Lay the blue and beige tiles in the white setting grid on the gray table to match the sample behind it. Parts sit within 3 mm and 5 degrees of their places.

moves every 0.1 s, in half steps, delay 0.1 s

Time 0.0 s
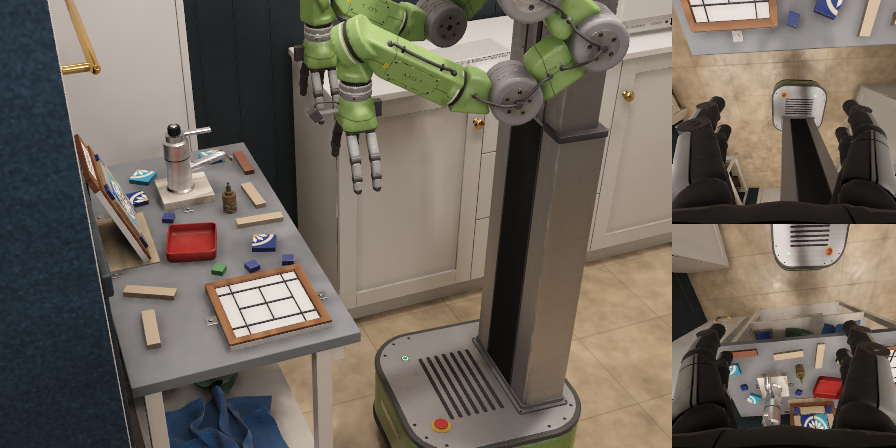C533 R490711699500600500528500404126t518426647i518574647m482574647r482426647e555676728 L507711628500600500472500596126t518574647i518426647m482426647r482574647e579675632

R502500501 L502500501
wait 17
R496500499 L499500502500498500500t500499500i500501500m500501500r500499500
R474512497500504500500t500506500i500494500m500494500r500506500 L490506512500490500500t500494500i500506500m500506500r500494500
R445524496501510498500t500512500i500489500m500489500r500511500 L478516525500480500500t500488500i500512500m500512500r500488500
R418530511501522496500i500489500m500489500r500511500 L467524536500470500500t500488500i500512500m500512500r500488500
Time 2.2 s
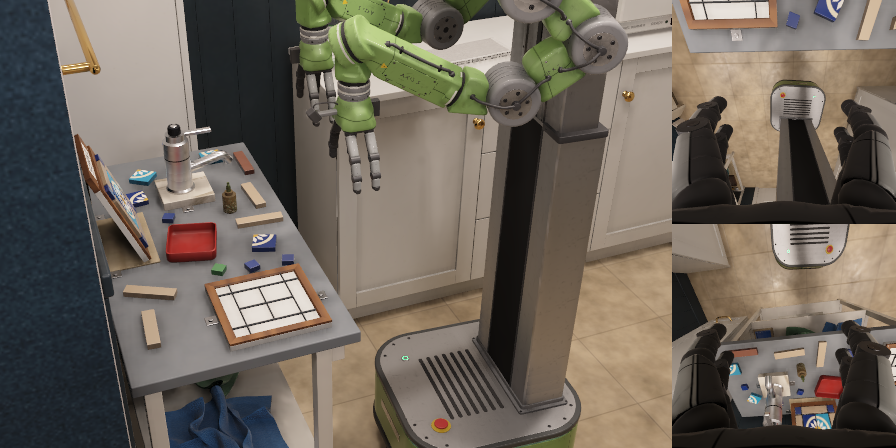C533 R486713699500600500526500403125t518429647i518570647m482570647r482430647e553677727 L506712629500600500468500595125t518570647i518430647m482430647r482570647e578676632

R402530536501534496500t500509499i500489499m500489499r500511499e425504480 L458528544500464500500t500491500i500511500m500511500r500489500e462524503
R413520569501542498500t500506500i500489500m500489500r500511500e441492495 L455530547500462500500t500494500i500511500m500511500r500489500e460518507
R437506596502544501500t500505500i500489500m500489500r500511500e474492503 L458530550500462500500t500495500i500511500m500511500r500489500e460518509
R463498614501540504500t500506500i500488500m500488500r500512500e487494509 L461530549499462502500t500495500i500511500m500511500r500489500e460516509
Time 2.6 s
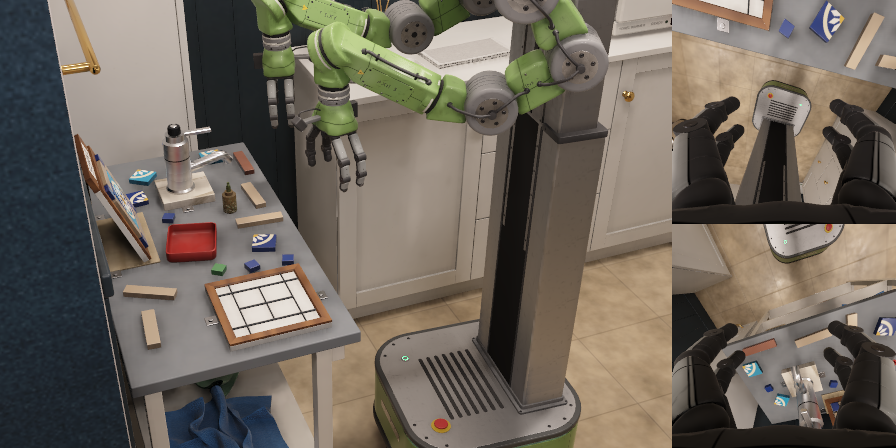C533 R467718709504600500501500400098t518441647i518556647m482556647r482444647e538677724 L496718639501600499444501583098t518558647i518444647m482444647r482556647e570680633

R481494617500534506500t500507500i500489499m500489499r500511499 L461528549501462502500t500494500i500511498m500511498r500489498
R490498599500522506500t500508500i500489494m500489494r500511494 L459528548501462502500t500493500i500511494m500511494r500489494
R494504571t500508500i500488489m500488489r500512489e498504508 L457530546501464502500t500492500i500512489m500512489r500488489e456518516
R498506537503502503500t500508498i500487485m500487485r500513485 L457532546501464502500t500491499i500513486m500513486r500487486
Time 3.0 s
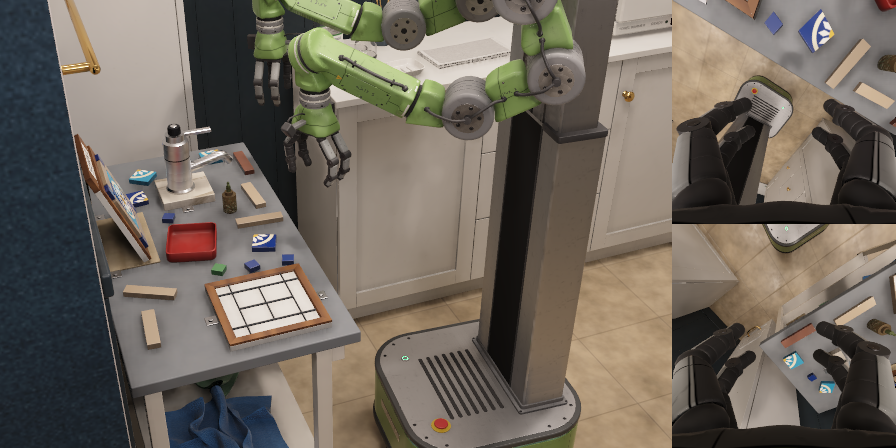C533 R462718731501600499480499402076t518450647i518542644m482542644r482458644e536677728 L487725649501600499423501564076t518551647i518459643m482459643r482541643e561684636

Rt500509495i500489489m500489489r500511489 L457530546499462502500t500491495i500511489m500511489r500489489
R502498499t500509492i500490494m500490494r500510494 L457530546499462502500t500491491i500510494m500510494r500490494
Rt500510488i500492498m500492498r500508498 L459530547501462502500t500491488i500508498m500508498r500492498
Rt500511488i500495499m500495499r500505499 L459530548501462502500t500489488
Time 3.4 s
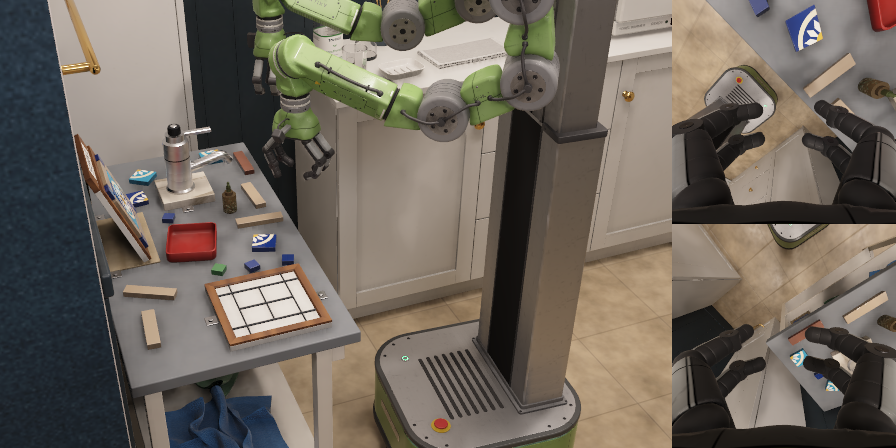C533 R462719734500600500480500402050t518461641i518528631m482528631r482472631e536677728 L478732659501600499409501540051t518539641i518472631m482472631r482528631e551687640

Rt500510492i500496500m500496500r500504500 L459528547501462502500t500490492
Rt500508496i500498500m500498500r500502500 L459528547501462502500t500491496
Rt500506499 L457530546501462502500t500499501
Rt500496503i500499500m500499500r500501500 L457530546502462501500t500498499i500506498m500506498r500494498
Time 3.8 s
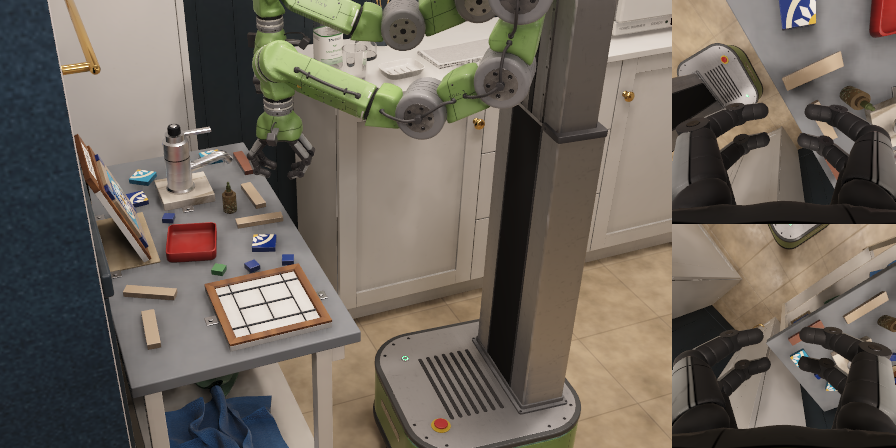C533 R462719734500600500480500402034t518473631i518523631m482523631r482477631e536677728 L468738670500600499401501513034t518527631i518477631m482477631r482523631e541689645

Rt500503500 L457530546501462502500t500498500i500501500m500501500r500499500
L457530546501462502500t500496498i500502499m500502499r500498499
L460530545501462502500t500497500i500498501m500498501r500502501
L460530545501462502500t500498500
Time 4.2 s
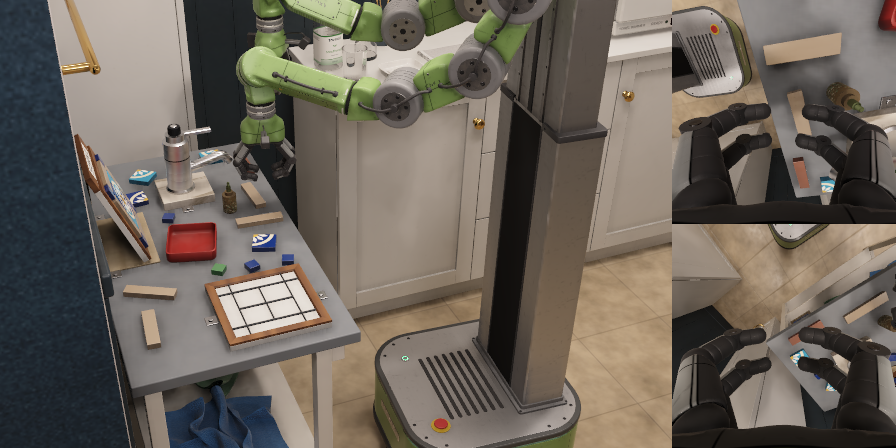C533 R462719734500600500480500402030t518476631i518523631m482523631r482477631e536677728 L458745680501600500401501485030t518524630i518479630m482479630r482521630e531686651

L461530543499462502500
L467526534501470502500i500499500m500499500r500501500
L479520523501480502500
L491512510501488502500
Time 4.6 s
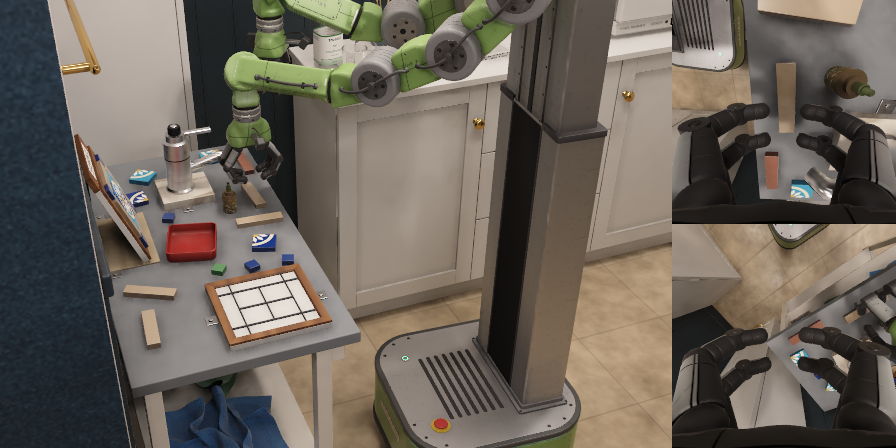C533 R462719734500600500480500402030t518477630i518523631m482523631r482477631e536677728 L450752689501600500408501461030t518523631i518478631m482478631r482522631e521678658

Re496508501 Le496494501
hold
hold
hold
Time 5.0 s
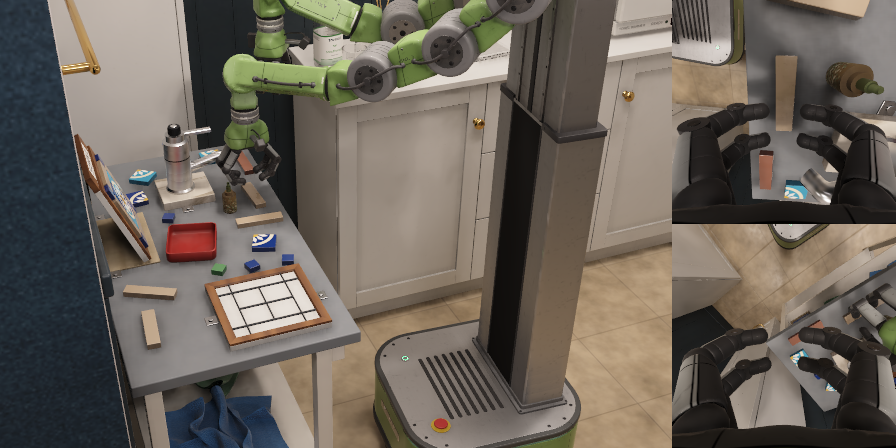C533 R462719734500600500480500402030t518477630i518523631m482523631r482477631e536678728 L450753690500600500409500458030t518523631i518477631m482477631r482523631e519675659

hold
hold
L505496497
R505496497
hold
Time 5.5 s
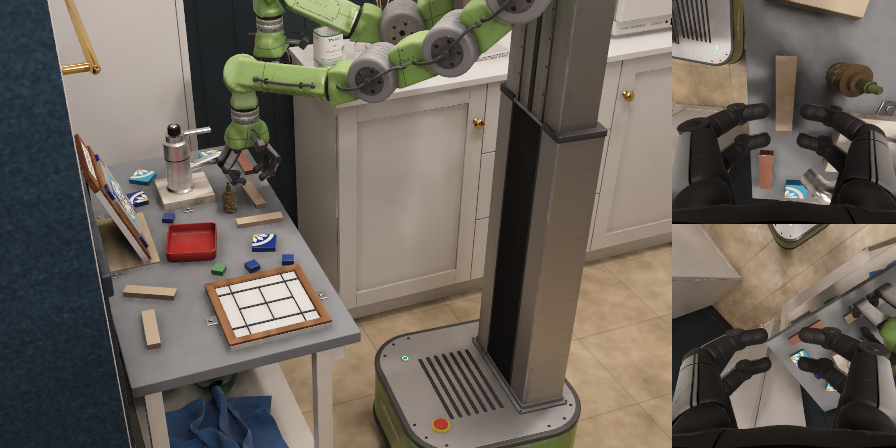C533 R462719734500600500480500402030t518477630i518523631m482523631r482477631e536678728 L450752690500600500409500458030t518523631i518477631m482477631r482523631e520676659

R502498499
hold
L501510498
R502498499 L501530498
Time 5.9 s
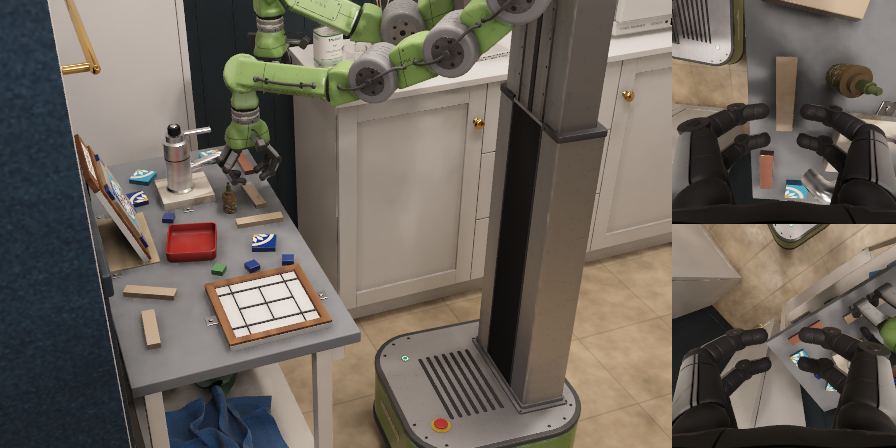C533 R462718734500600500480500402030t518477630i518523631m482523631r482477631e536678728 L450752690500600500409500458030t518523631i518477631m482477631r482523631e520676659

L502538499e481474507
L502530499e483474508
L502514499e491486504
Le496498501
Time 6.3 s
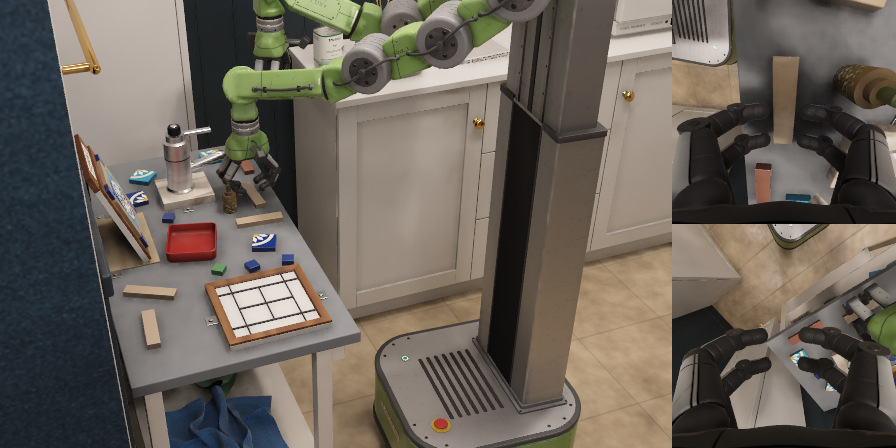C533 R462719734500600500480500402030t518477630i518523631m482523631r482477631e536678728 L449760690500600500409500458030t518523631i518477631m482477631r482523631e517672660

L502498499
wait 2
Lt500494500i500505500m500505500r500495500
L502500499
Li500505500m500505500r500495500
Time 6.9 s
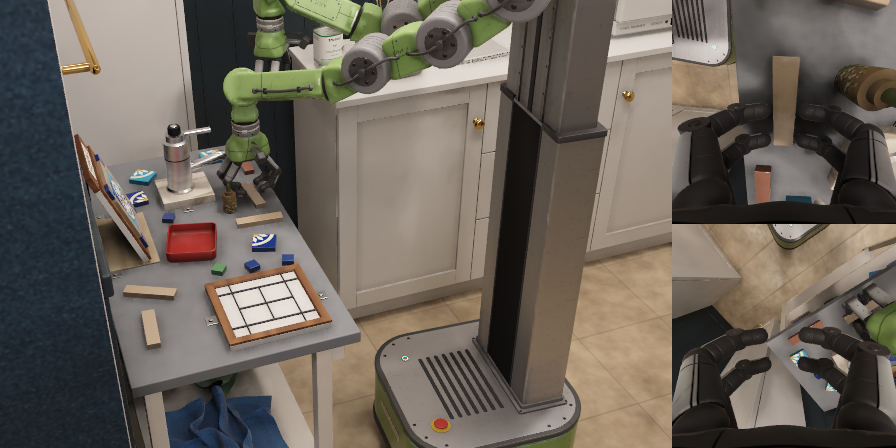C533 R462718734500600500480500402030t518477630i518523631m482523631r482477631e536678728 L449760690500600500409500458025t518520631i518479631m482479631r482521631e517672660

Lt500497500i500505500m500505500r500495500
Lt500502500i500501500m500501500r500499500
Lt500499498i500505497m500505497r500495497
hold
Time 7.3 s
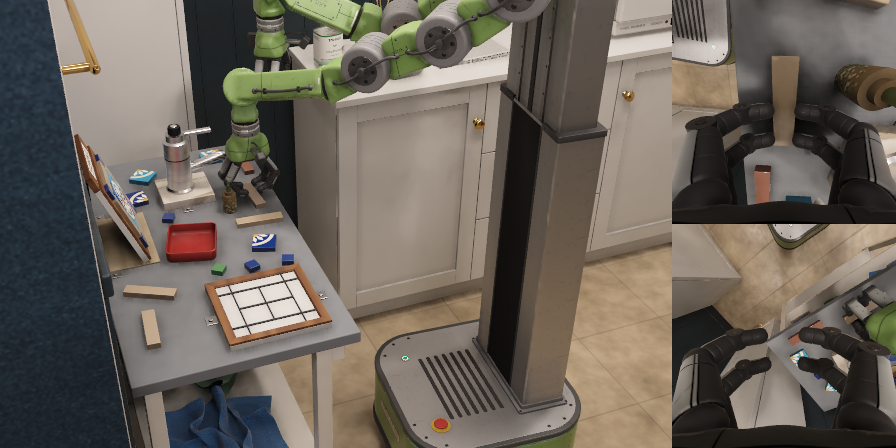C533 R462718734500600500480500402030t518477630i518523631m482523631r482477631e536678728 L449760690500600500409500458020t518518631i518483631m482483631r482517631e516671660

Lt500497499i500506498m500506498r500494498
Lt500497499i500506498m500507498r500493498
L503496497i500507497m500507497r500492497
L503488497t500496498i500508496m500508496r500491496
L506476495t500495498i500509496m500509496r500490496
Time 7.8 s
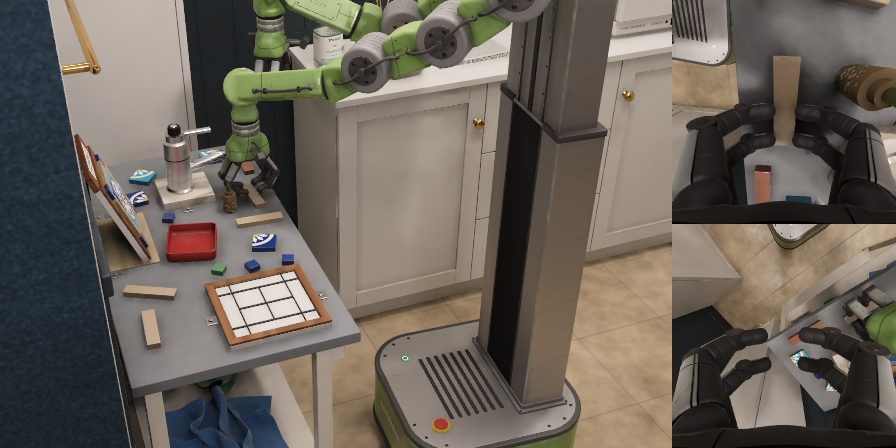C533 R462718734500600500480500402030t518477630i518523631m482523631r482477631e536678728 L449760690500600500409500458018t518518630i518484630m482483631r482517631e516672660

L526468481500502500500t500494497i500510495m500510495r500489495e542552479
L552466459m500511495r500488494e567578461
L568470424t500493496i500511494m500511494r500487493e580582446
L571472398501502498500i500512494m500512494r500486493
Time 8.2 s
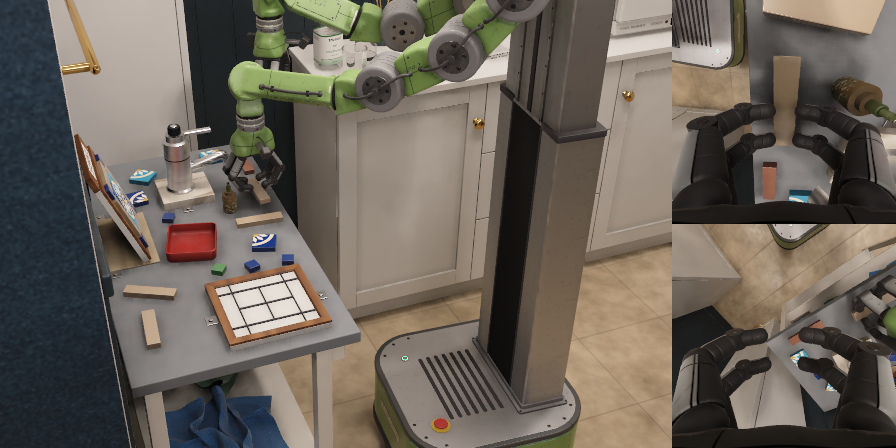C533 R462719734500600500480500402030t518477630i518523631m482523631r482477631e536678728 L454754685500600500409500459018t518518631i518484630m482484630r482518631e526682655

L562482379t500492495i500513493m500513493r500486492
L546488372499502498500m500514493r500485492
L534494368499504498500t500491495i500514492m500514492r500484491
L525498365
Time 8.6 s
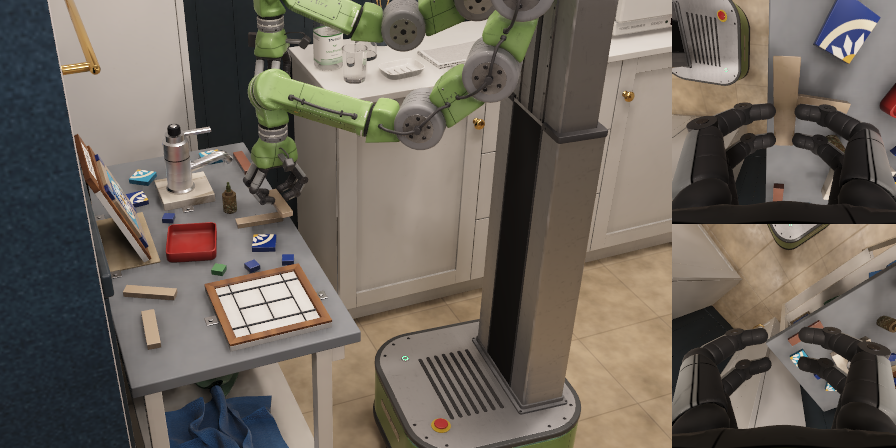C533 R462718733500600500480500402030t518477630i518523631m482523631r482477631e536678728 L467750661500600501408500460018t518518630i518484630m482484631r482518631e542694642

L519500364499502498500
L517500363499504498500
L517502361498504499500
L517504361t500492495i500513493m500514493r500485492
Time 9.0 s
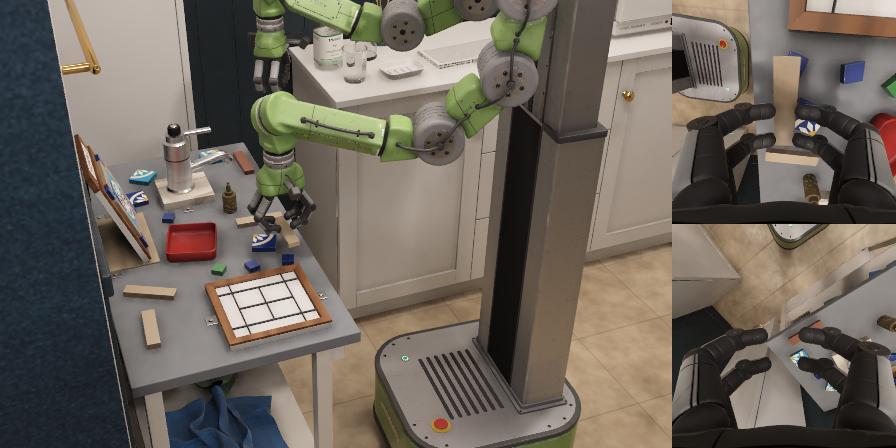C533 R462718734500600500480500402030t518477630i518523631m482523631r482477631e536678728 L471750633501600501407501462018t518518631i518484630m482484630r482518631e548696632

L521504362498502501500
L525502370498504501500
L528502396m500513493
L529502427498502499500
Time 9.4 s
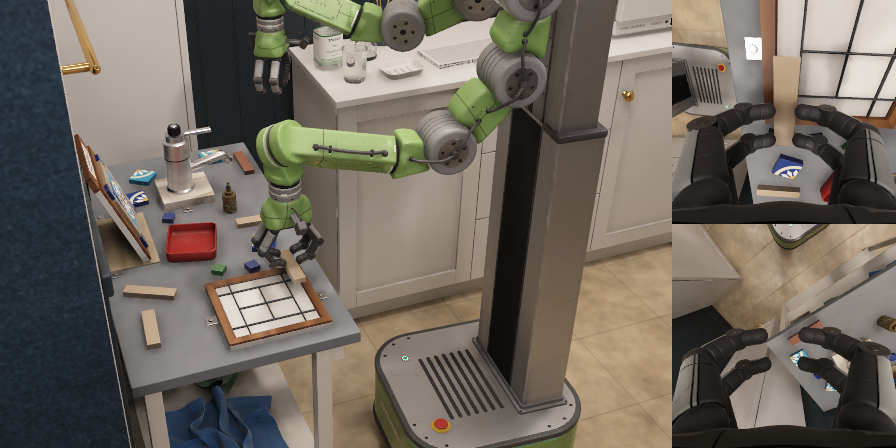C533 R462718733500600500480500402030t518477630i518523631m482523631r482477631e536678728 L476751605500600501407500464018t518518630i518484630m482484631r482518631e550696624

L519500462
hold
L502498499
hold
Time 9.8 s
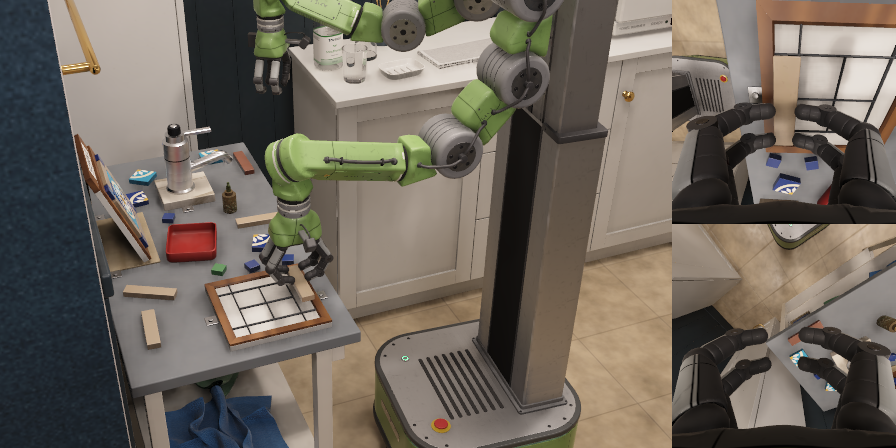C533 R462718733500600500480500402030t518477630i518523631m482523631r482477631e536678728 L479751595500600500406500465018t518518630i518484630m482484631r482518631e551696621

L502502501
L500512500
L502522501
L502522501
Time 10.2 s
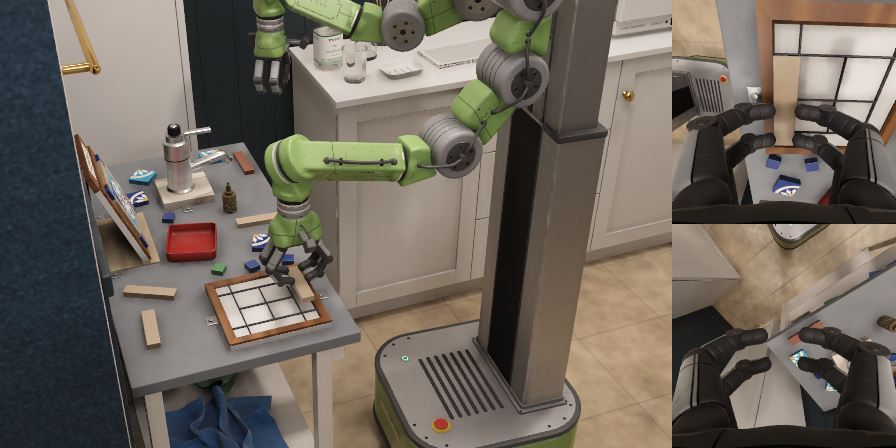C533 R462718733500600500480500402030t518477630i518523631m482523631r482477631e536678728 L479752595500600500406500465018t518518630i518484630m482484631r482518631e551696622

L500516500
L502510501
L502506501
hold
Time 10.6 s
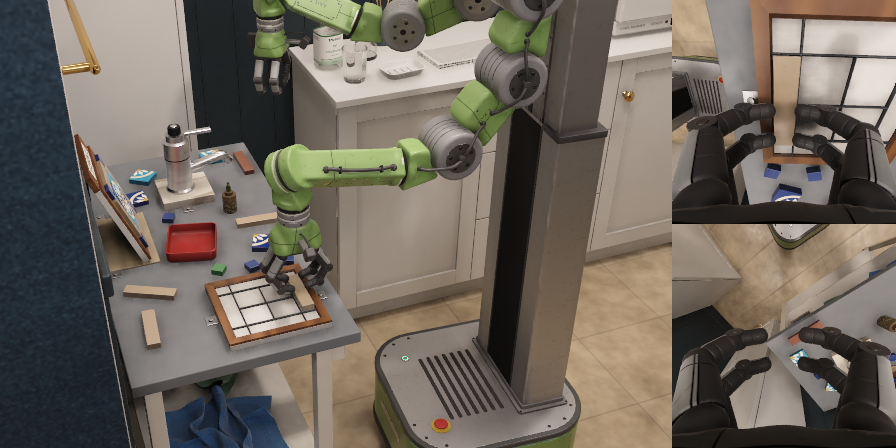C533 R462718733500600500480500402030t518477630i518523631m482523631r482477631e536678728 L479756595500600500406500465018t518518630i518484630m482484631r482518631e551697622

hold
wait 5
L502500501t500496498i500507497m500507497r500492496
Lt500501500i500501500m500501500r500499500
L502500501i500499500m500499500r500501500
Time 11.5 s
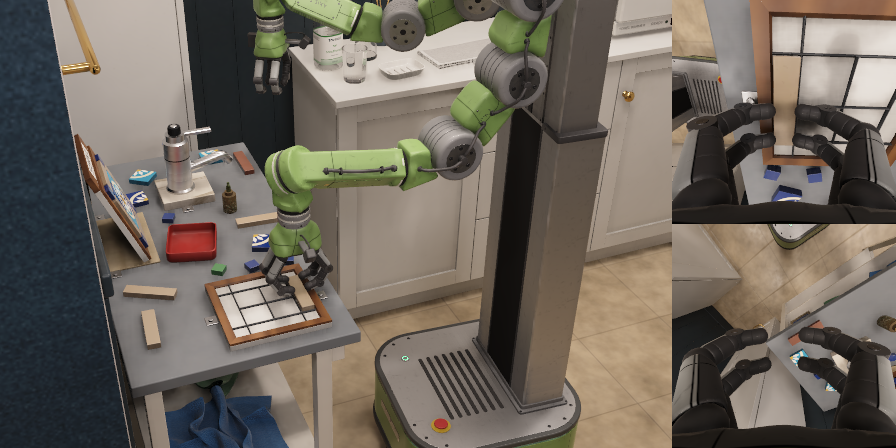C533 R462718733500600500480500402030t518477630i518523631m482523631r482477631e536678728 L479757595500600500406500465018t518518630i518484630m482484631r482518631e552697622

Lt500502500i500498500m500498500r500502500
Lt500503500i500497500m500497500r500503500
Lt500505500i500494500m500494500r500505500
hold
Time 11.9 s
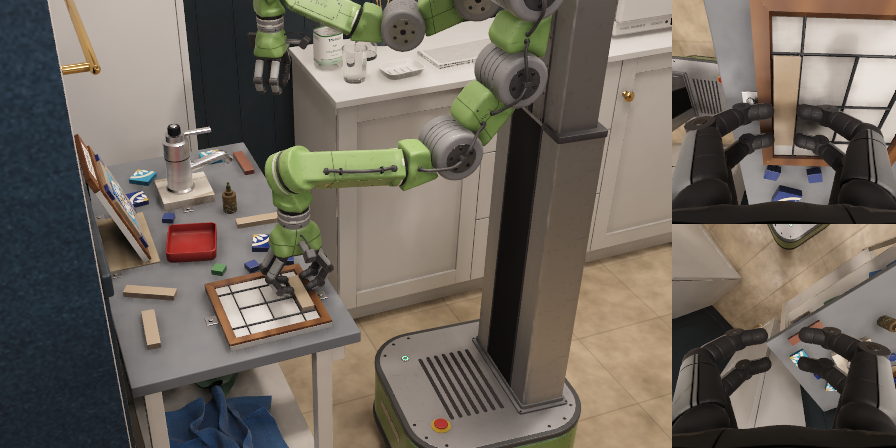C533 R462718733500600500480500402030t518477630i518523631m482523631r482477631e536678728 L479757595500600500406500465023t518520630i518482631m482481631r482519631e552697622

Lt500502500
L502496501
L502486501
L499472504
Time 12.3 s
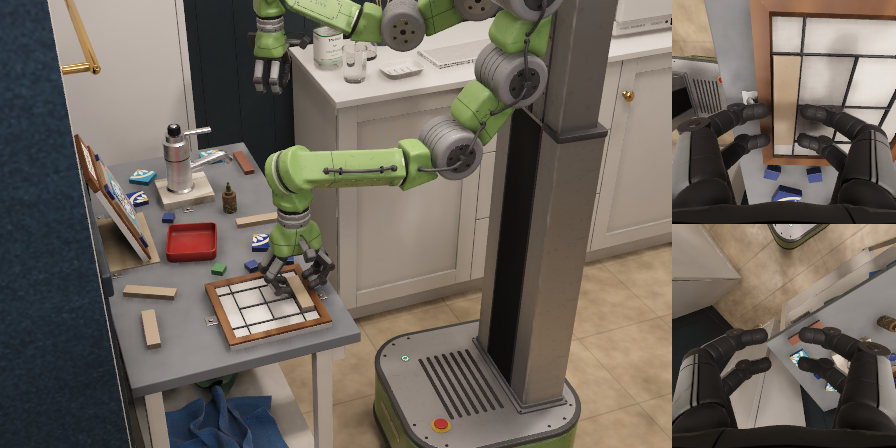C533 R462718733500600500480500402030t518477630i518523631m482523631r482477631e536678728 L479757595500600500406500465030t518523630i518477631m482477631r482523631e552697622

L487460515
L472458531500496500500
L447468553500488500500
L428486575500480500500
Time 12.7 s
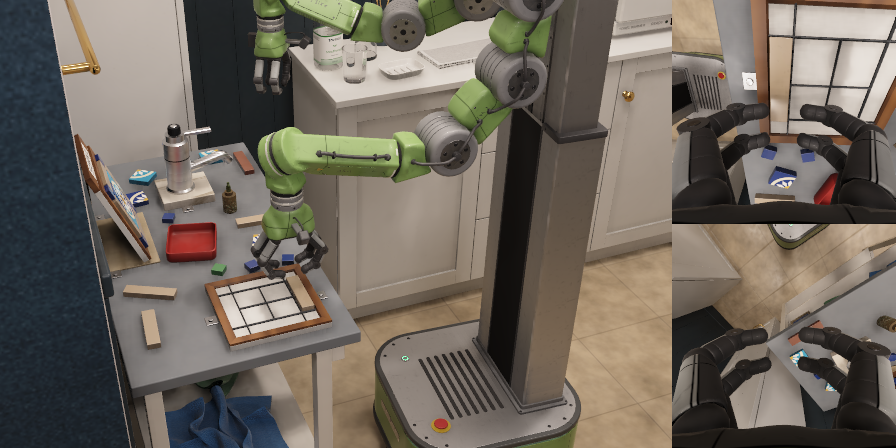C533 R462718733500600500480500402030t518477630i518523631m482523631r482477631e536678728 L475749599500600500407500463030t518523630i518477631m482477631r482523631e549696622

L419502585500476500500
L422512583502476501500
L439516566501480502500
L459518547501486502500
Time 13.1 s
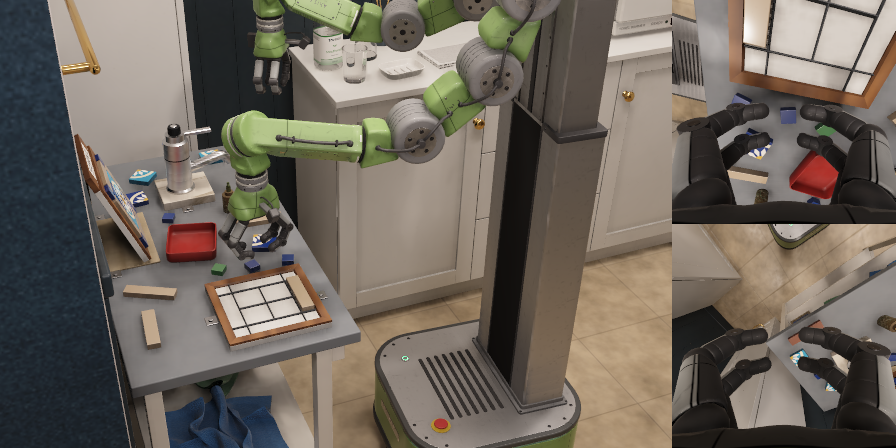C533 R462718734500600500480500402030t518477630i518523631m482523631r482477631e536678728 L458750616501600500415501448030t518523630i518477631m482477631r482523631e536691626

L481512524501492502500
hold
hold
L503500497500500500500
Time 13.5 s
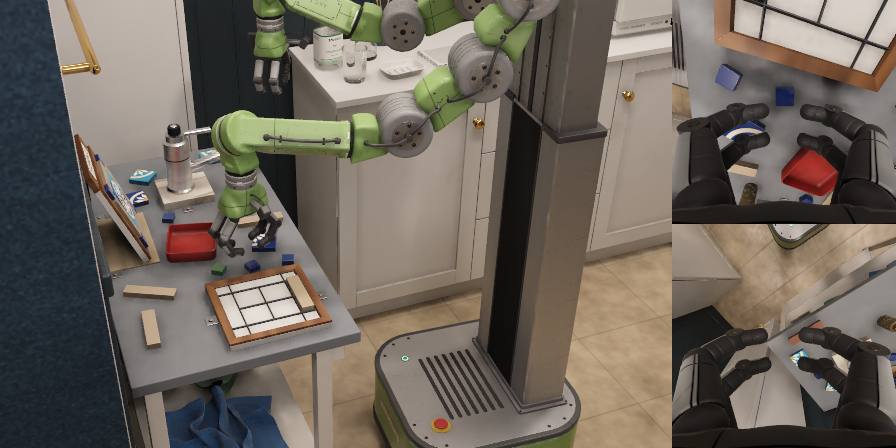C533 R462718734500600500480500402030t518477630i518523631m482523631r482477631e536678728 L454752621500600500417500444030t518523630i518477631m482477631r482523631e531689628

hold
hold
hold
hold
L502520501500502500500
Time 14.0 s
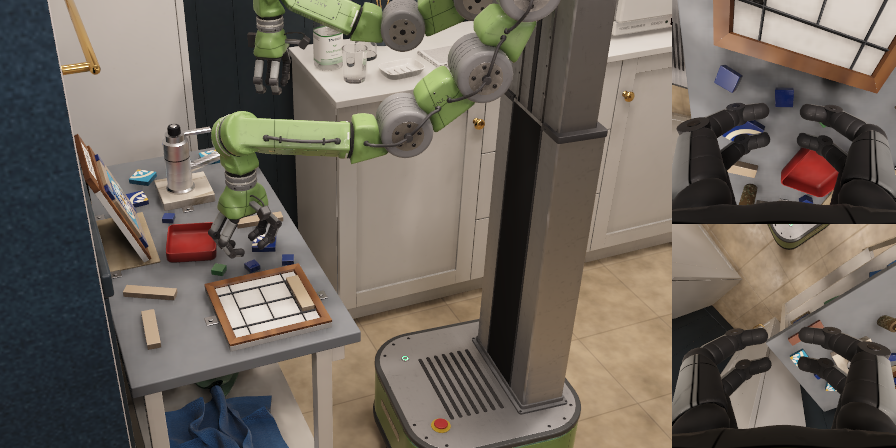C533 R462718734500600500480500402030t518477630i518523631m482523631r482477631e536678728 L454752621500600500417500444030t518523630i518477631m482477631r482523631e531689628

L502540499500504500500
L504538499
L502522499
L502508501
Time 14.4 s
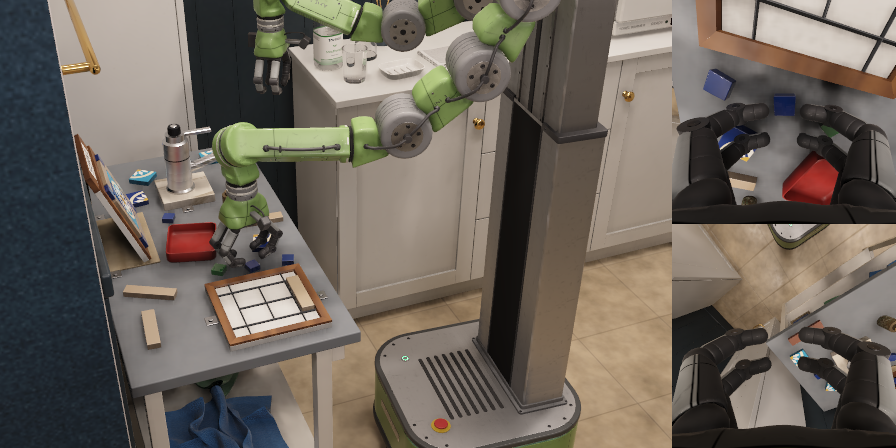C533 R462718734500600500480500402030t518477630i518523631m482523631r482477631e536678728 L454759621501600500416501445030t518523630i518477631m482477631r482523631e530689628

hold
hold
hold
L502500499t500495500i500503500m500503500r500497500
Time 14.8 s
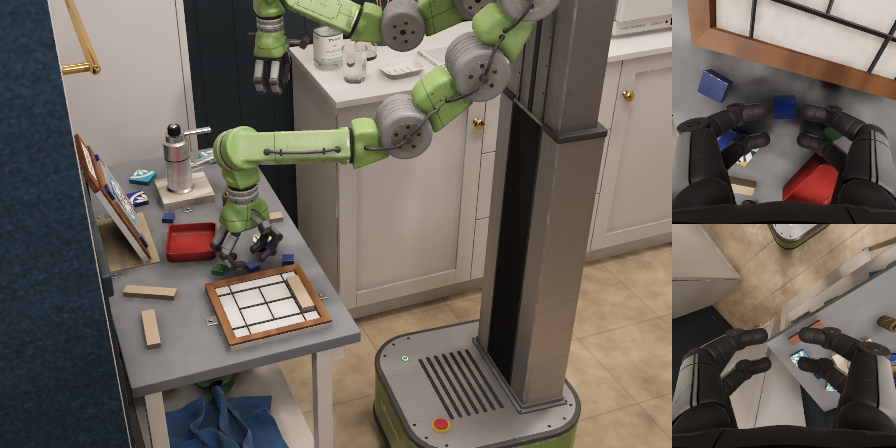C533 R462718734500600500480500402030t518477630i518523631m482523631r482477631e536678728 L454760621500600500416500445030t518523630i518477631m482477631r482523631e530689628

L501502498t500493500i500505500m500505500r500494500
Lm500505500
Li500505500m500505500r500494500
Li500505500m500505500
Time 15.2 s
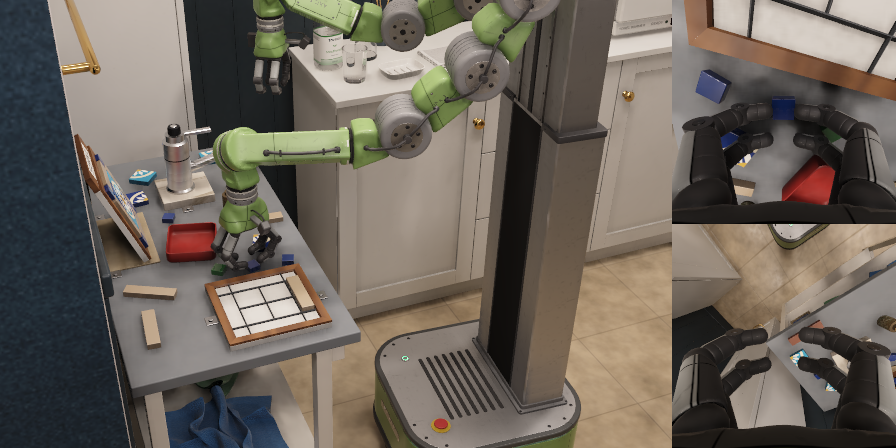C533 R462718734500600500480500402030t518477630i518523631m482523631r482477631e536678728 L454760621500600500416500445020t518517630i518481631m482481631r482518631e530689628

Lt500501499i500504498m500504498r500496498
Lt500500498i500505497m500504497r500496497
Lt500497498i500506497m500505497r500494497
Lt500495498i500506498m500505498r500495498
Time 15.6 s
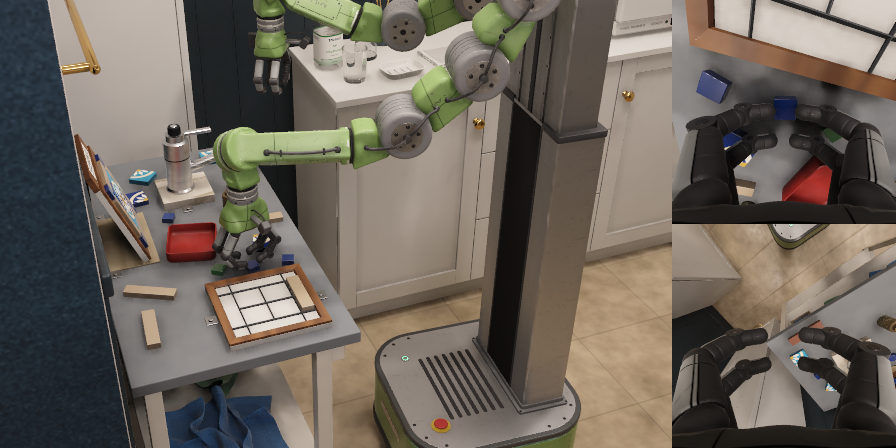C533 R462718734500600500480500402030t518477630i518523631m482523631r482477631e536678728 L454760621500600500416500445019t518518630i518484630m482486629r482513629e530689628

L502496501m500504499r500495499
L502488501t500494498i500509497m500504499r500496499
L504474499t500493497i500510496m500504499r500495499
L514456494499504502500t500492497i500512495m500505499r500495499
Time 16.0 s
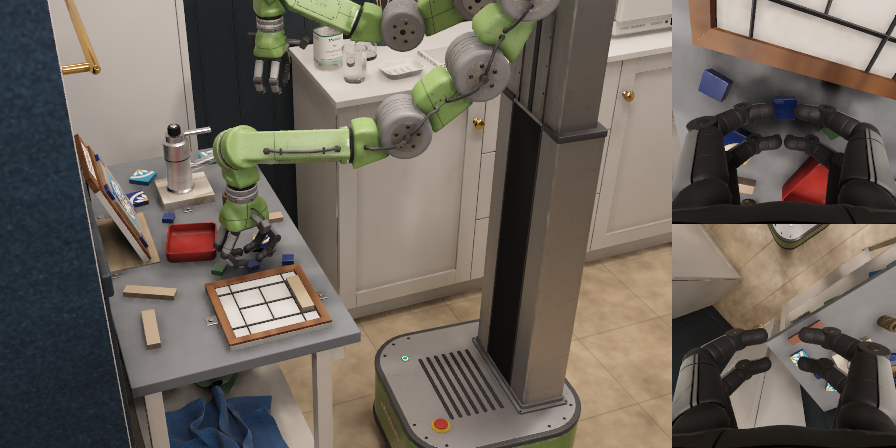C533 R462718734500600500480500402030t518477630i518523631m482523631r482477631e536678728 L454759621500600500416500445018t518517631i518483631m482491627r482508627e530689628

L530444484500508500500i500511495m500503500r500497499
L564456466500518500500t500494497i500509496m500500501r500501500
L589478453500528500500t500495498i500507497m500498501r500502501
L586500456501528498500t500496498i500506497m500497501r500503501
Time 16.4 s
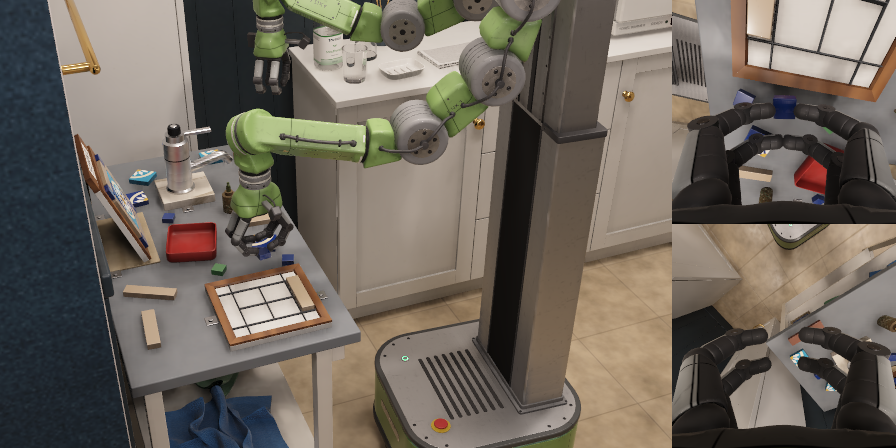C533 R462719734500600500480500402030t518477630i518523631m482523631r482477631e536678728 L463749616499600500411499454018t518517631i518483632m482493628r482507628e537692627

L559510467501520498500t500497498m500497501r500503501
L530510482501510498500i500505498m500497501r500503501
L510506495i500504498
L502502501m500498501r500502501
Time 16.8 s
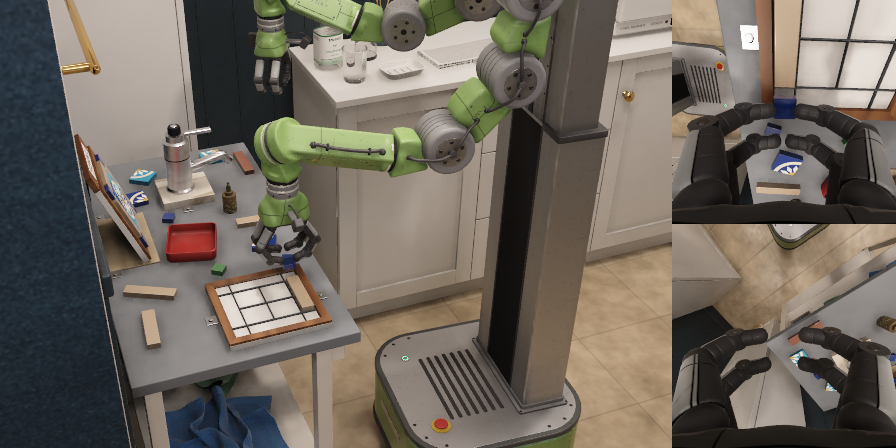C533 R462718733500600500480500402030t518477630i518523631m482523631r482477631e536678728 L473751610499600500406500465018t518517631i518483632m482489629r482510629e549696626

Lt500498499
L504500501
L504512501m500499501r500501501
L502524501498502499500i500503499
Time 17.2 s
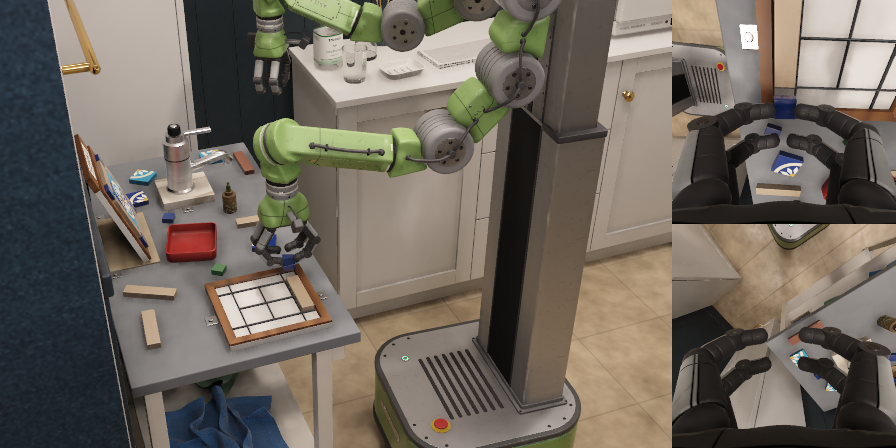C533 R462718734500600500480500402030t518477630i518523631m482523631r482477631e536678728 L473751610500600500406500465018t518517631i518483631m482488630r482511630e549696626

L502524501
L500516500
L500510500
L502506499
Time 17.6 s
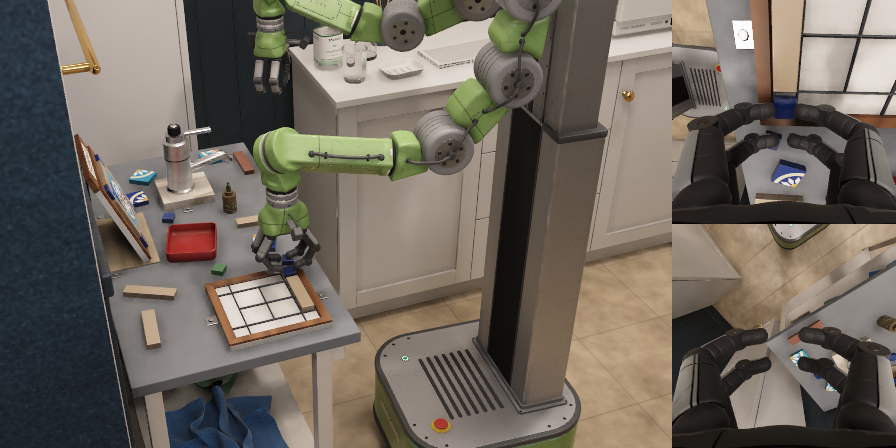C533 R462718733500600500480500402030t518477630i518523631m482523631r482477631e536678728 L473756610500600499406500466018t518517631i518483632m482488630r482512630e549697626

hold
hold
hold
L502500501t500499500i500503499
L502502501i500501500
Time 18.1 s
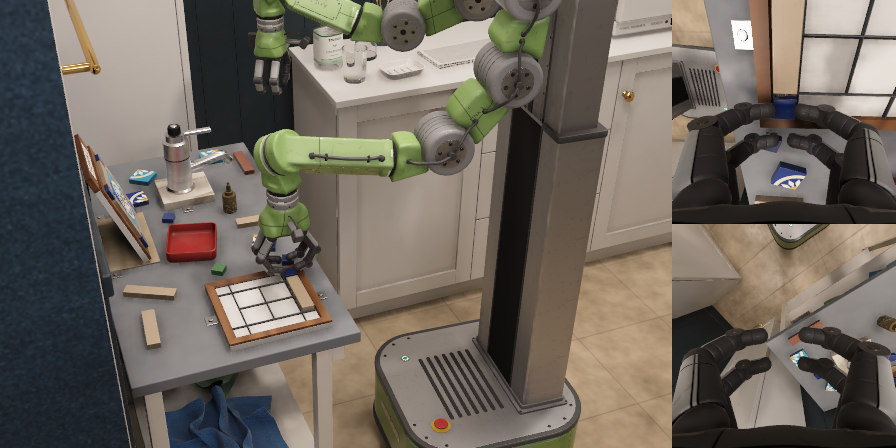C533 R462718733500600500480500402030t518477630i518523631m482523631r482477631e536678728 L473757610500600499406500466018t518517631i518483632m482488630r482512630e549697626

Lt500501500i500499500
Li500498500m500498500r500502500
Lt500503500i500497500m500497500r500503500
Lt500503500i500497500m500496500r500504500
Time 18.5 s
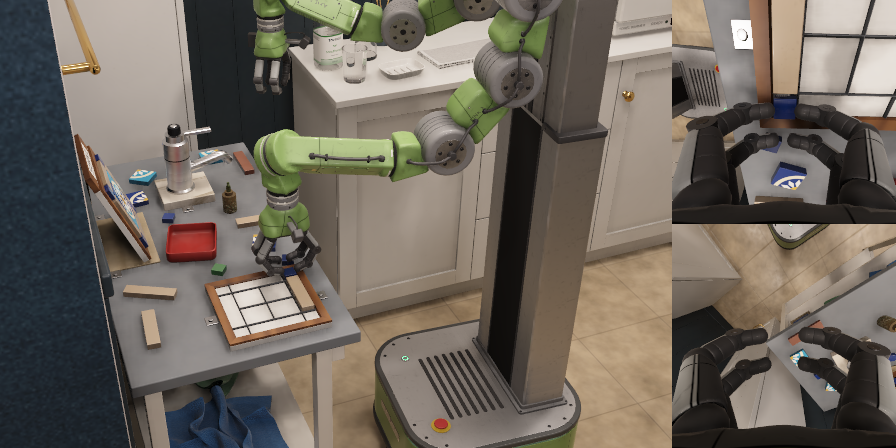C533 R462718734500600500480500402030t518477630i518523631m482523631r482477631e536678728 L474757610500600499406500466020t518518631i518482632m482487630r482512630e549697626

Lt500506500i500494500m500492500r500508500
Lm500492500r500509500
Lt500502499i500497499
hold
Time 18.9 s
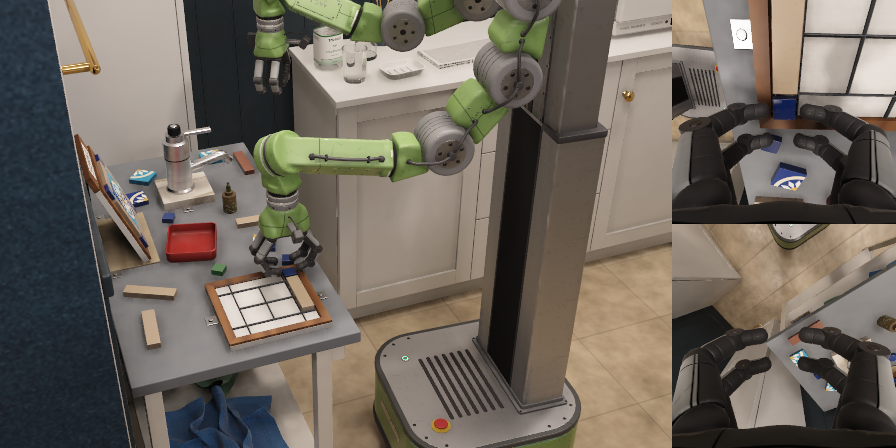C533 R462718733500600500480500402030t518477630i518523631m482523631r482477631e536678728 L473757610500600499406500466031t518524631i518477632m482479630r482520630e549697626

hold
hold
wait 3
L502484501
L501470504
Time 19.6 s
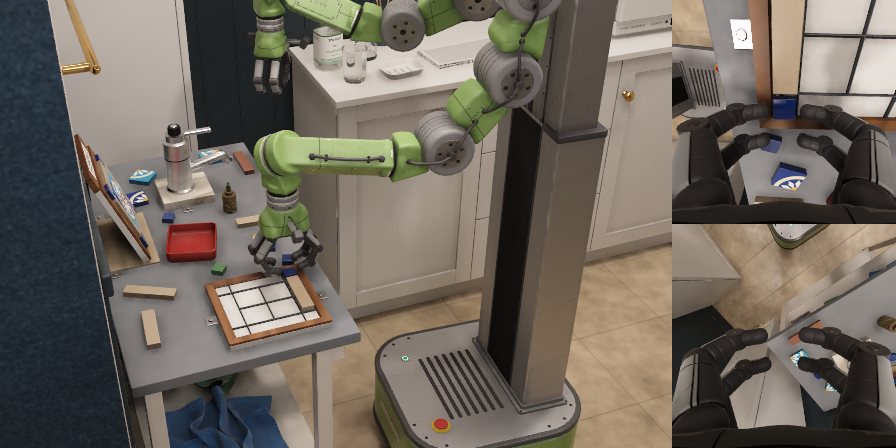C533 R462718733500600500480500402030t518477630i518523631m482523631r482477631e536678728 L474757610500600499406500466030t518523630i518477631m482477630r482523630e549697626

L496460522502510501500
L490458547502526501500
L483466574500552500500
L478480591500576500500
